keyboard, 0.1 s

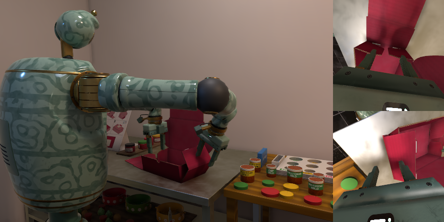R 136 318 1032, -29 91 30, -62 -42 66, 57. L -58 331 1242, 2 100 -1, 72 -1 69, 67. Base. Camera 1273, 0 12 99, 100 4 0

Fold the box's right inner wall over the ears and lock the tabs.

R> a11 f2 w11 z6
